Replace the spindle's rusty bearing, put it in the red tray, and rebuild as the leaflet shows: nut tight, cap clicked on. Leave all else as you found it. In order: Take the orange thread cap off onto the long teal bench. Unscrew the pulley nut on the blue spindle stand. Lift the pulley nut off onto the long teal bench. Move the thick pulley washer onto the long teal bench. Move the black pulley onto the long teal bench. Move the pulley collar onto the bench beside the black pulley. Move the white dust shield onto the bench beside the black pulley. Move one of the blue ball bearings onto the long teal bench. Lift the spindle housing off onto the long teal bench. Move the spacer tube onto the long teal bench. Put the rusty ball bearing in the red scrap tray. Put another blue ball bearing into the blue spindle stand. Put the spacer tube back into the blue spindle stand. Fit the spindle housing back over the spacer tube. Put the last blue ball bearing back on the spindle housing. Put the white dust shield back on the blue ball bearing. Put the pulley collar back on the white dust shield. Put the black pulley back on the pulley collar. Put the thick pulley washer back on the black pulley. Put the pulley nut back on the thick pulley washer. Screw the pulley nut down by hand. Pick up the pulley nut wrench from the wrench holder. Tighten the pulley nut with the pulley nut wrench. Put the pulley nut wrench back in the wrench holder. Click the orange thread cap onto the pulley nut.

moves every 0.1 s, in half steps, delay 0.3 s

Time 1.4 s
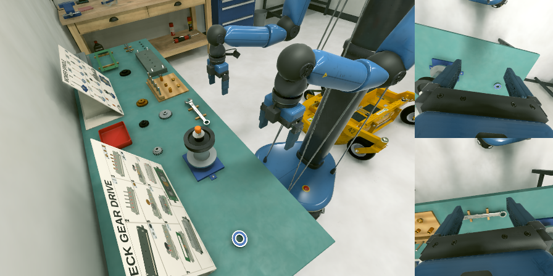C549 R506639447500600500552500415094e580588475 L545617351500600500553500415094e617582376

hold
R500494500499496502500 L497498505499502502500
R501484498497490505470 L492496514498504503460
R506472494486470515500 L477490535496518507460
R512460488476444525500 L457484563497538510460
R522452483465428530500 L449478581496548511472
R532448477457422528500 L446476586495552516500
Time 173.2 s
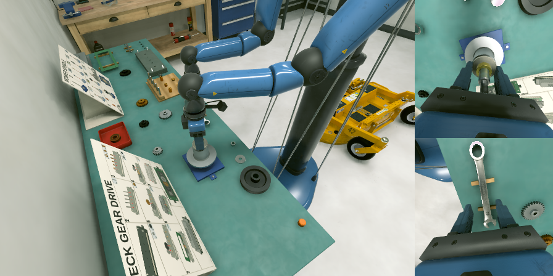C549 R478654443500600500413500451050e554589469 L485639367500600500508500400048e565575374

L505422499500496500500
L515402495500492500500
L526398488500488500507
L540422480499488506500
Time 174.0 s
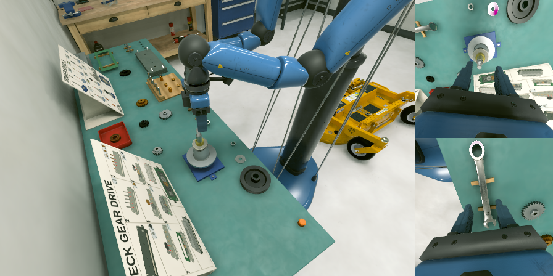C549 R478654443500600500413500450050e554589469 L492612364496600499517500401048e572579373

L580580464502486492500
L576590467501486494500
L571594468499488497500
L568598469500488500500
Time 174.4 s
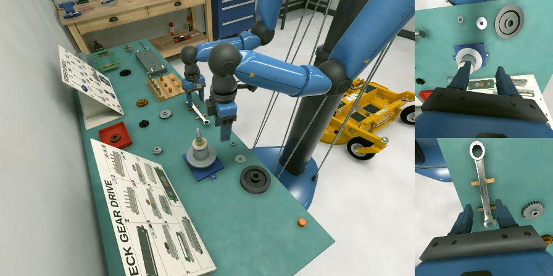C549 R478654443500600500413500451050e554589469 L510622355498600500526500403055e588585372

L564596471500488500500
L557588476498490499500
L547576480498494499500
L529550487500496500500
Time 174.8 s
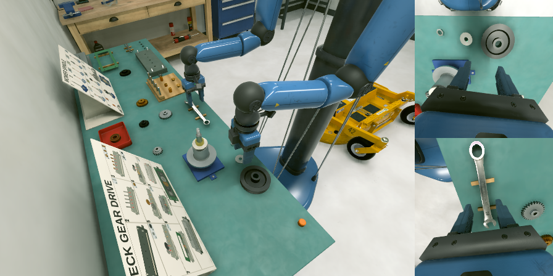C549 R478654443500600500413500451050e554589469 L525643348500600500535500406055e602588374

L513524494
hold
L503502499
hold
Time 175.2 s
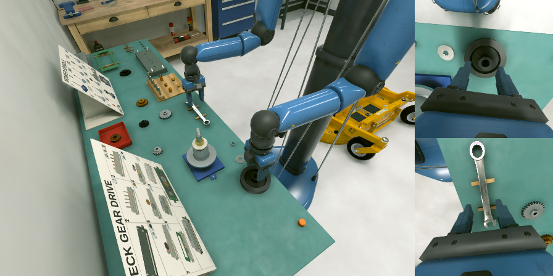C549 R478654443500600500413500451050e554589469 L534657344500600500539500408055e607589375

hold
L500498500
hold
L500500500
L500506500
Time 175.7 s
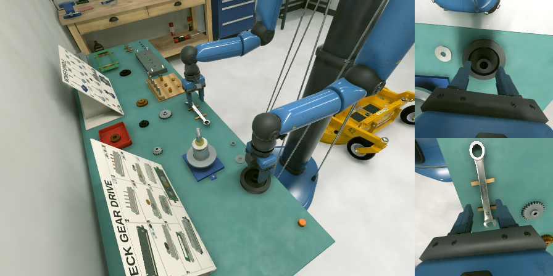C549 R478654443500600500413500450050e554589469 L534658344500600500539500408055e607589375

L500514500
L500524500
L500532500
L500526500
L500514500
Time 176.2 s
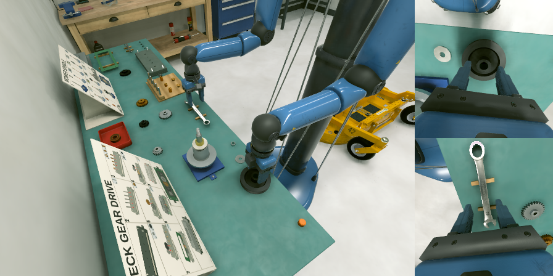C549 R478654443500600500413500450050e554589469 L534660344500600500539500408055e607589375

L500506500
hold
hold
L500500500500500500460
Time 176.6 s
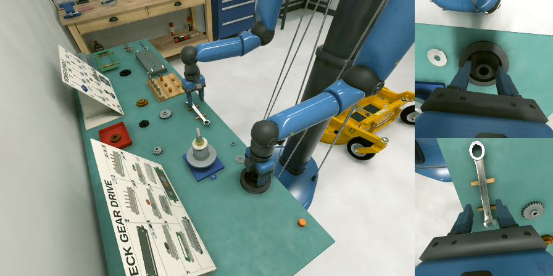C549 R478654443500600500413500450050e554589469 L534665344500600500539500408055e606589374

L500500500500500500460
L500500500500500500460
hold
L500498500500500500460
L500498500500500500490
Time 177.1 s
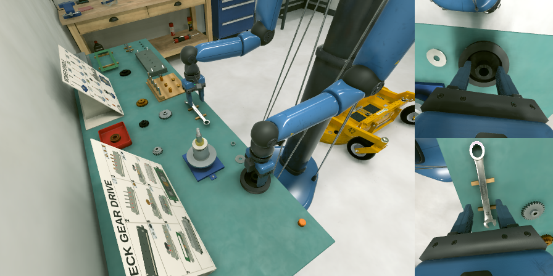C549 R478654443500600500413500450050e554589469 L534665344500600500539500408043e606589374

L500498500500500500490
L500498500499500502490
hold
L500498500500500500500
hold
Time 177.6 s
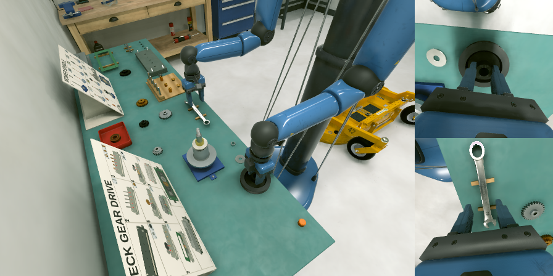C549 R478654443500600500413500450050e554589469 L534665344500600500539500408034e606589375

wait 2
L499490502
L496476502
L483450509500504500500
L467422515500508500500
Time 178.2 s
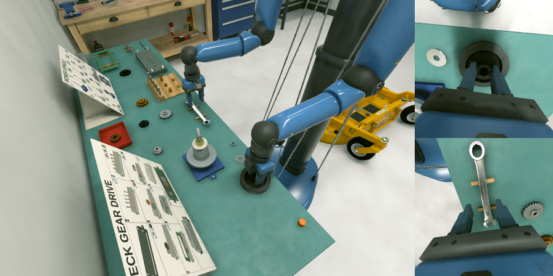C549 R478654443500600500413500450050e554589469 L534665344500600500539500408034e606589375

L451402524500510500500
L440396529500514500500
L433396530500516500500
L430398530500514500500
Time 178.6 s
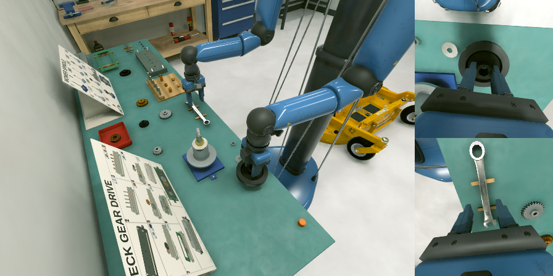C549 R478654443500600500413500451050e554589469 L527649347500600500535500406034e603589374

L427400533501514498500
L425404534502516501500
L419408538499516509500
L415414540497514512500
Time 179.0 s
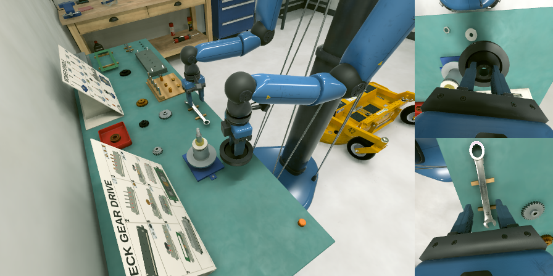C549 R478654443500600500413500450050e554589469 L512627354500600500524500403034e588586372

L419434538498512511500
L425462534501510503500
L445504525501508494500
L466540517500506488500
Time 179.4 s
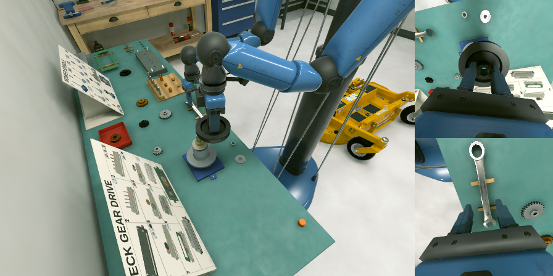C549 R478654443500600500413500450050e554589469 L494609363493600499513500401034e572579372

L486560508501504491500
L496562502
L503548499
L504530500
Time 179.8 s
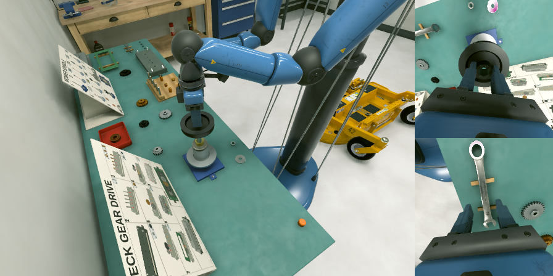C549 R478654443500600500413500450050e554589469 L485616367500600500508500400034e563574374

L503516499
L500508500
hold
hold
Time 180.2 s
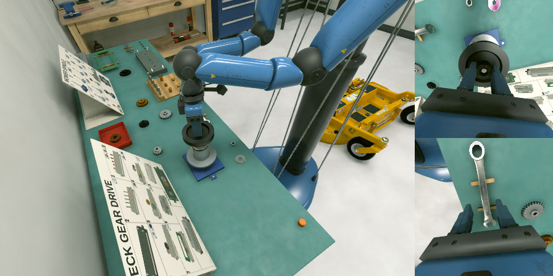C549 R478654443500600500413500450050e554589469 L485624367500600500508500400034e564575374

hold
L500504500
L500512500
L500522500
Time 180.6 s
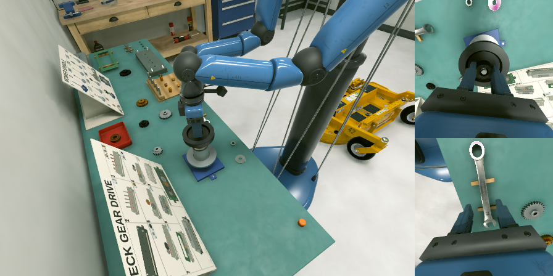C549 R478654443500600500413500450050e554589469 L485625367500600500508500400034e564575374

L500526500
L500520500
L500510500
hold
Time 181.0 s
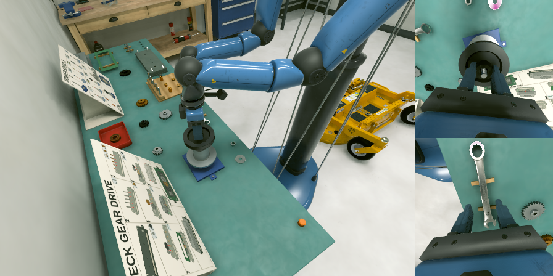C549 R478654443500600500413500450050e554589469 L485630367500600500508500400034e565575374

hold
L500502500500500500516
hold
hold
hold
